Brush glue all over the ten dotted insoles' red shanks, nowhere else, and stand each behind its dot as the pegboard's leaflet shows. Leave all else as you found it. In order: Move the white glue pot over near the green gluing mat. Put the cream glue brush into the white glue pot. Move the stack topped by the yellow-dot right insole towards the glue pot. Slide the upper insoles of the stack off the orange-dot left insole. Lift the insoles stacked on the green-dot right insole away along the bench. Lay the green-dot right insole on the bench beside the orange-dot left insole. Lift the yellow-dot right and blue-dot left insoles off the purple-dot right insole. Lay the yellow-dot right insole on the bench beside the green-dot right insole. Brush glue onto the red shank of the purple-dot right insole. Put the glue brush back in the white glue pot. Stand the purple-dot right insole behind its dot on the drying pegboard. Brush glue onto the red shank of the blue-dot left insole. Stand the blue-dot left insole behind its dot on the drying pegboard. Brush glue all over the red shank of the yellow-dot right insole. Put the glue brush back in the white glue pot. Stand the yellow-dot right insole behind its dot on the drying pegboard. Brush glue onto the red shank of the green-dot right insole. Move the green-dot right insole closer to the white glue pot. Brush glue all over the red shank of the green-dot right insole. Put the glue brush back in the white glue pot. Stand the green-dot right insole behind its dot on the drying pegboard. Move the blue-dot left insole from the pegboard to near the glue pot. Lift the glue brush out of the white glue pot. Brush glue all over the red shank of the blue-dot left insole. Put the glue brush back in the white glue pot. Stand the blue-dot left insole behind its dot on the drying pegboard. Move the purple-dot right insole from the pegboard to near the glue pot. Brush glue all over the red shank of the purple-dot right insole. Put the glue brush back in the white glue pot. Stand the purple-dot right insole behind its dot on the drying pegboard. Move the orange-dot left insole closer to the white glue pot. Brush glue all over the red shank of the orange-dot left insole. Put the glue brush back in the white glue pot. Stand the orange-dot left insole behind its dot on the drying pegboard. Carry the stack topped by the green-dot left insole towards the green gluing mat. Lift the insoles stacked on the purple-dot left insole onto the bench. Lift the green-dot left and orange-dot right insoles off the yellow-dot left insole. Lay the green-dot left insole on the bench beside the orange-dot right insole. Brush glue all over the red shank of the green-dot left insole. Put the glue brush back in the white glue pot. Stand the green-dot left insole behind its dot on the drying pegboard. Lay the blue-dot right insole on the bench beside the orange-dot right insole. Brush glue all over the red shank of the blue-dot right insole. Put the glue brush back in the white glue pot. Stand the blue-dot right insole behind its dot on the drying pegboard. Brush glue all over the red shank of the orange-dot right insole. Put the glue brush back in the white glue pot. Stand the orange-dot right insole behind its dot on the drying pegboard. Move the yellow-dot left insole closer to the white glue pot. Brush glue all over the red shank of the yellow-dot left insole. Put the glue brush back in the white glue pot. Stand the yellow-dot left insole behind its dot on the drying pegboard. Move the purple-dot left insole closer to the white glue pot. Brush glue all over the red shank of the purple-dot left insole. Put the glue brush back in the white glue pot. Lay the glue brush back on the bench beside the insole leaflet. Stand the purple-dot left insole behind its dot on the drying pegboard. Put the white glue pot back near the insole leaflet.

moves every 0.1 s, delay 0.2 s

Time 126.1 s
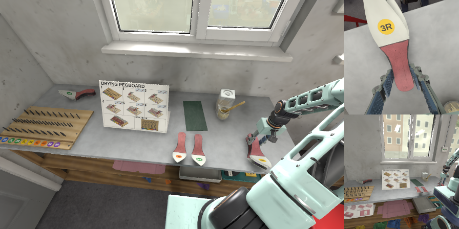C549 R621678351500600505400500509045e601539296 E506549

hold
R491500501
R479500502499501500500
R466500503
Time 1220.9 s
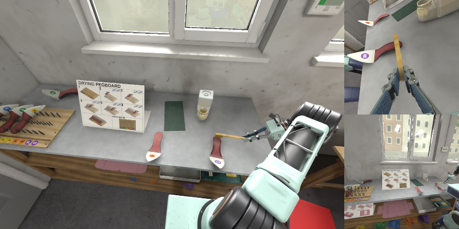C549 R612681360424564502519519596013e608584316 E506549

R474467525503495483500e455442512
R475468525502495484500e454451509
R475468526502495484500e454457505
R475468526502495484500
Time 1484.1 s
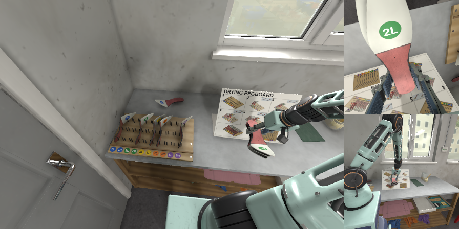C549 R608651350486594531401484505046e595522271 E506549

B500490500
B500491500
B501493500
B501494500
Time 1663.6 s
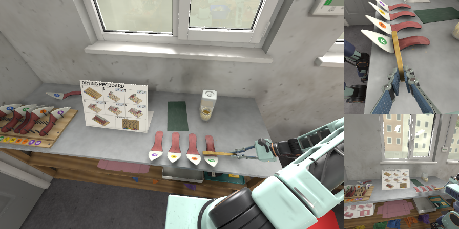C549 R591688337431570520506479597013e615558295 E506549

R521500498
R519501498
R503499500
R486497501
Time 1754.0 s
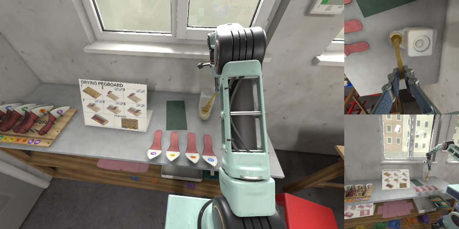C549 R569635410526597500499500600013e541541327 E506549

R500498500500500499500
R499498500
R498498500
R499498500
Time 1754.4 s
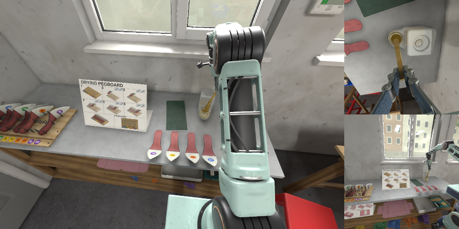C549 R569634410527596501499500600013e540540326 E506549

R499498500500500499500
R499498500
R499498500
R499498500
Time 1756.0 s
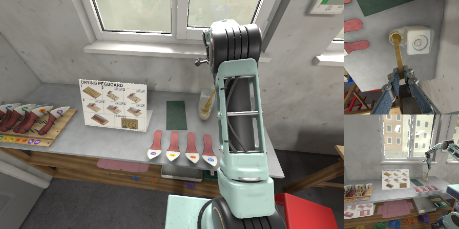C549 R567629410531595501499500600013e538539325 E506549

R509499481500500512500
R513506474501501516500
R514514472501501518500
R514518472500500519500
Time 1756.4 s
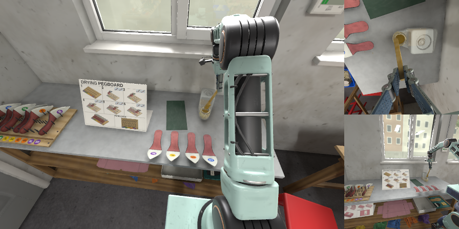C549 R569628406523597501499500600013e542535322 E506549

R514520471500500520500
R514521471501501519500
R514522470501501519500
R514524471500500519500
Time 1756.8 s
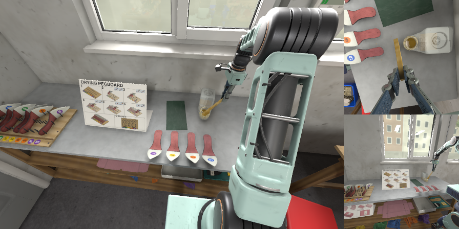C549 R576637393492600502501498600013e556530316 E506549

R515526471500500519500
R514527472501500519500
R514528470501501519500
R514529470500501519500
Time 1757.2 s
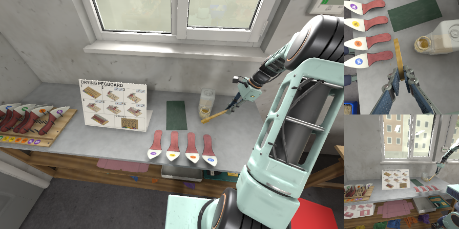C549 R583647380464593502502498600013e573532312 E506549

R514531471500500519500
R515532471500500519500
R515534471500500519500
R515536471500501518500
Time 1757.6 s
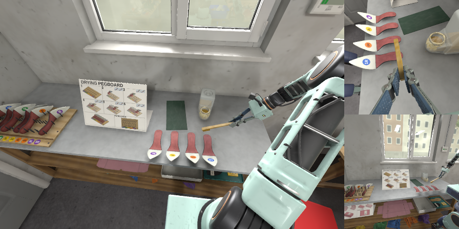C549 R589660367439579503503499600013e592544311 E506549

R513536472500501517500
R510529478500500513500
R507520486501500508500
R503510493500500504500
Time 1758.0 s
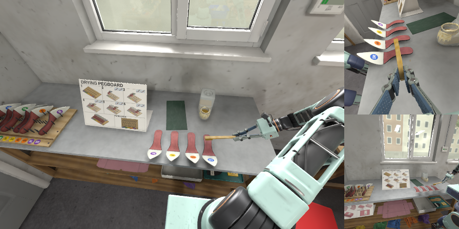C549 R595675355420559503504500600013e610566308 E506549

R501503497
hold
hold
R501503500502500500500
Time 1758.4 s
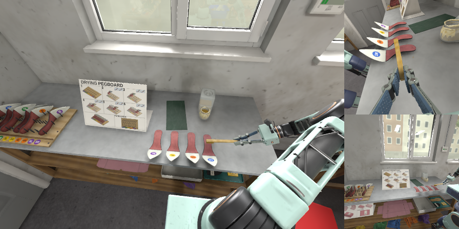C549 R597679352417555504504500600013e614575307 E506549

R502505500504501499500
R503506500505501499500
R503506500505501499500
R501510500
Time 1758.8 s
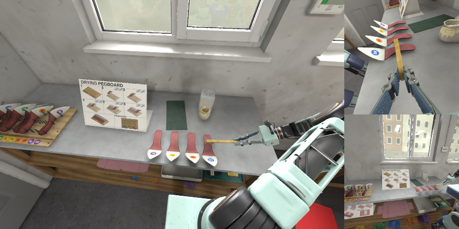C549 R597680352417555506505497600013e615575306 E506549

R498512500501500500500
R485508501501500500500
R474503502
R481501501
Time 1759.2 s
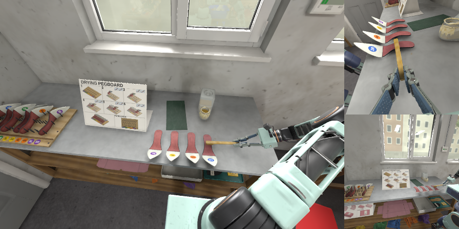C549 R596685352417555509505492600013e616578305 E506549

R498502500500500499500
R516502499
R528500498
R533500497
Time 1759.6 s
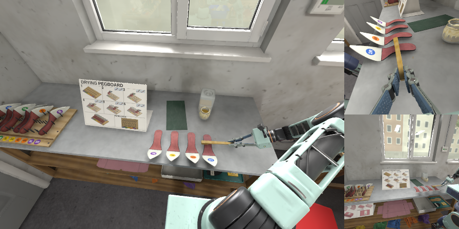C549 R591685353418556509506492599013e615575306 E506549

R530500498500500499500
R505498499
R478497501
R464498503e494480503
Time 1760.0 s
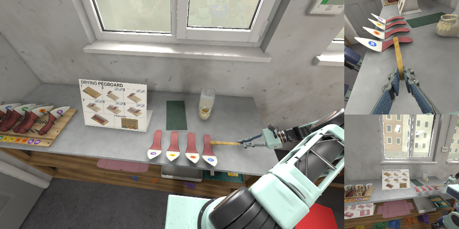C549 R603685352418556509505491599013e617582304 E506549

R467500503e495485502
R481501501
R498502500500500500500
R516501499
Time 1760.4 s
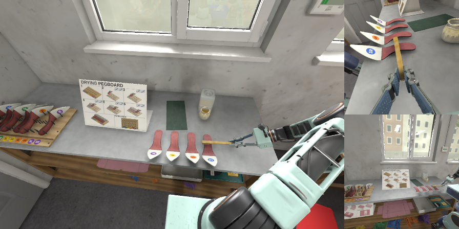C549 R590685353418557509505492600013e615574305 E506549

R528500498500500499500
R534500497
R530500497
R505499500
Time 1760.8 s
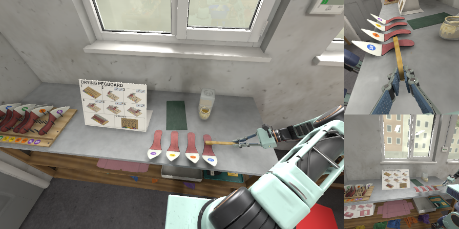C549 R598685352419558509505491599013e616577304 E506549

R477497502
R464498503
R466500503
R481502501499500500500
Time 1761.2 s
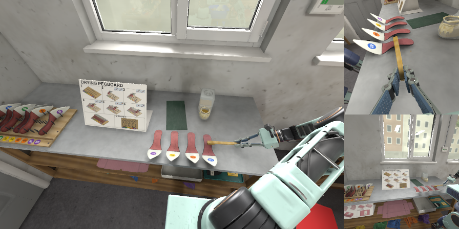C549 R597685352419558510506491599013e617577304 E506549

R498502500
R516501499500500499500
R528500498
R533500497
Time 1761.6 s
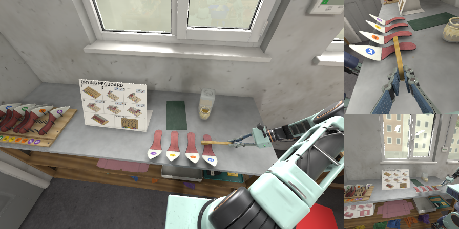C549 R591685353419558509505492600013e615573305 E506549

R530500497
R505499500
R478497502
R464498503
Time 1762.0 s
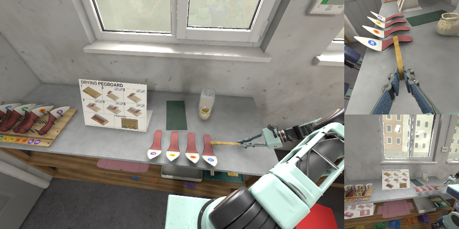C549 R604685352420559509505492600013e617579304 E506549

R467500502
R481501501500500500500
R498502501500500499500
R515501499
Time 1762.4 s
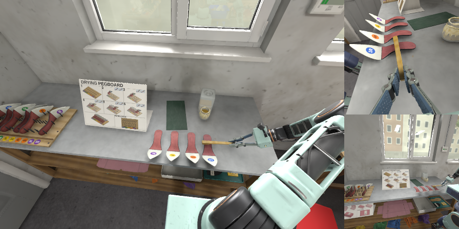C549 R590685352420559509505492600013e614572305 E506549

R528500498
R534500497
R530500497
R505499499500501499500
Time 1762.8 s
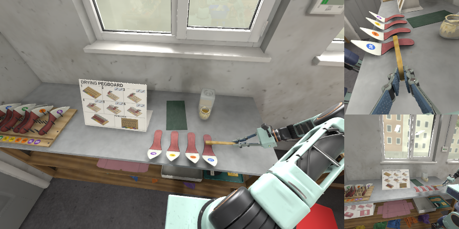C549 R598685352420560509505492600013e615574305 E506549

R477497502
R464497504
R467500503
R481502501
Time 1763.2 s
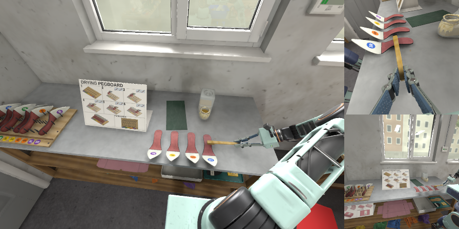C549 R599685352421560510506491599013e615574304 E506549

R498502500
R515502498500500500500
R528501498
R534499498500500499500
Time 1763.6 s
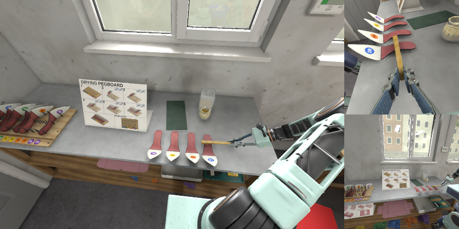C549 R591685353421561510506492599013e614571306 E506549

R530500497
R505498499
R478497502
R464498503
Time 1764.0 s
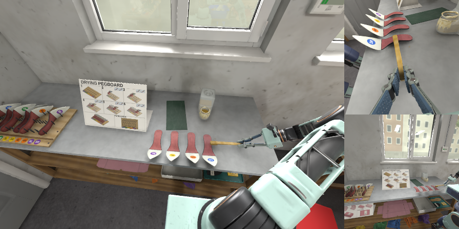C549 R604685352422562510506492599013e616576304 E506549

R466500502
R481502502
R498502501500500499500
R516501499
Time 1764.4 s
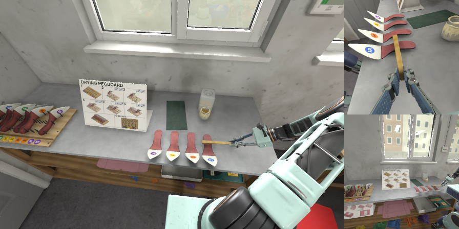C549 R590685353422562510506492599013e613570306 E506549

R528500497
R534500497
R530500498
R505499499500500499500
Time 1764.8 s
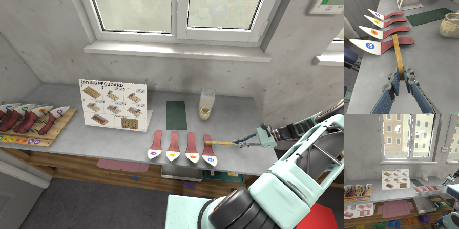C549 R598685352423563510506492599013e614572305 E506549

R477497501
R464498503e493481502
R466500503
R481502501
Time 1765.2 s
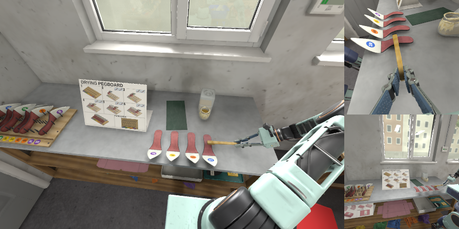C549 R597684352423563510506491599013e615572305 E506549

R498502501500500500500
R515501499
R527500498
R532500497500500499500
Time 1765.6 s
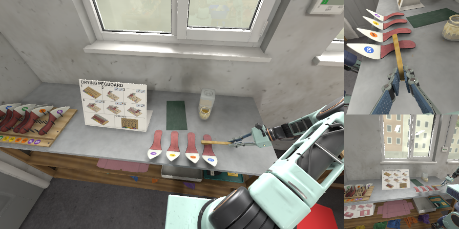C549 R591685353423563510506492599013e613569305 E506549

R529500497
R517500499
hold
R500500500
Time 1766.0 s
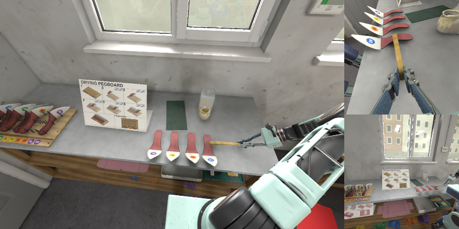C549 R604685352424564510506492599013e616574304 E506549

hold
R498500500
R487498501
R475497502
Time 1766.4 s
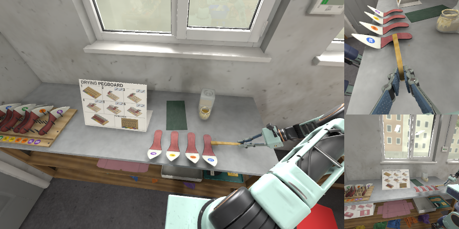C549 R604685352424564510506492599013e616574304 E506549

R468498503
R468500503
R481502501
R498502500500500499500
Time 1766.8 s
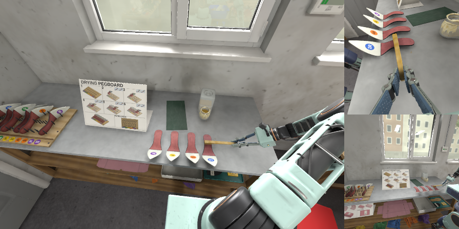C549 R593684352424564510506492599013e614569305 E506549

R516501499
R528500498
R533500497
R531500497
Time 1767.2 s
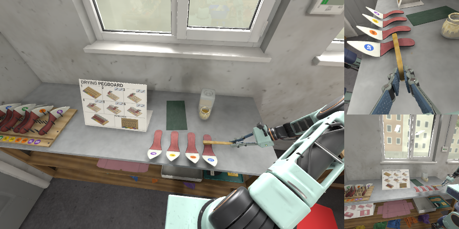C549 R595685352425565510505492599013e613568305 E506549

R505499500
R478497502
R464498503500500499500
R466500503
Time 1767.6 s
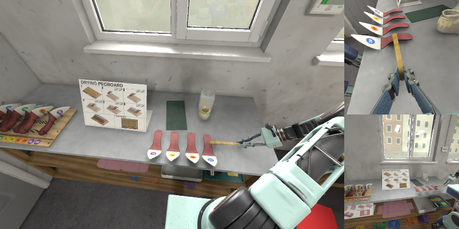C549 R603685352424565510506492599013e615573304 E506549

R481502501
R498502500500500500500
R515501499500500499500
R528500498
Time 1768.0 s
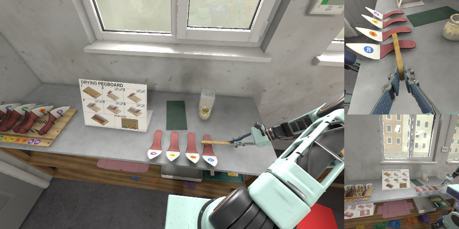C549 R590685352425566510506492599013e612566306 E506549

R534500497
R531500497
R505498500
R477497502
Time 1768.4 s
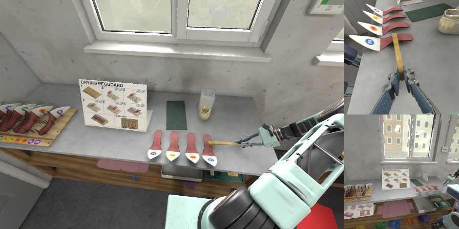C549 R602685352426566510505492599013e614570305 E506549

R464498503
R466500502
R481502501
R498502501500500499500
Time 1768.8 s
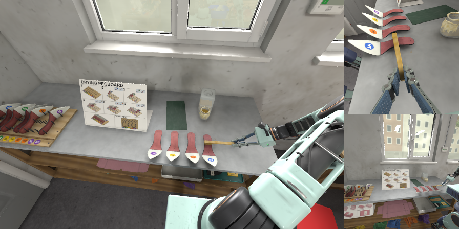C549 R593684352426567510506491599013e612567305 E506549

R516501499
R528501498
R534500497
R530500498
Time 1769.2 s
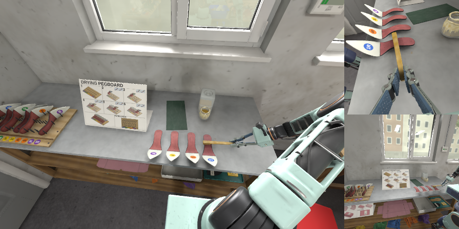C549 R595685352427568510505492599013e612566306 E506549

R505498499500500499500
R477497501
R464498503
R467500503e494487501
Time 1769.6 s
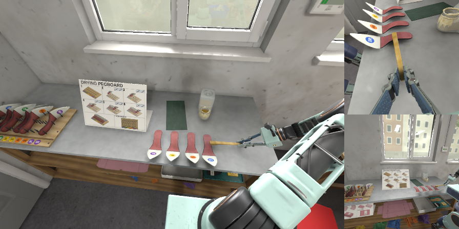C549 R601684352427568510506491599013e614570305 E506549

R481502502e498495500
R498502500500500500500
R515501499
R528500498499501499500
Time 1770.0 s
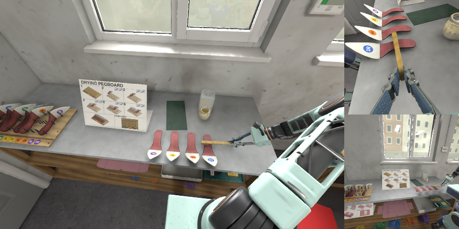C549 R590685353427568510505491599013e611564306 E506549

R534500497
R531500497
R505499499
R477497502
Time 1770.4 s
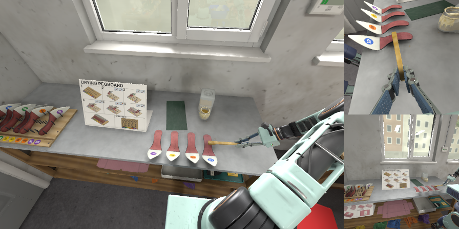C549 R602685352428569510506492600013e613568305 E506549

R464498504
R466500503
R481502501500499500500
R498502500
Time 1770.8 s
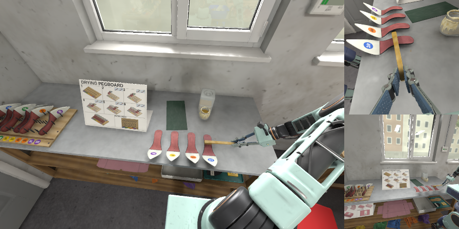C549 R595684352428569510506492599013e612565305 E506549

R515501499500500500500
R528500498500501499500
R534500497
R530500497
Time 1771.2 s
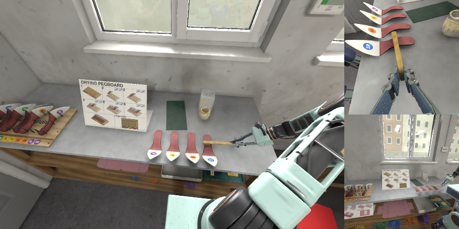C549 R595685352429570510506492600013e611564306 E506549

R506498499
R478497502500500499500
R464498503
R466500503
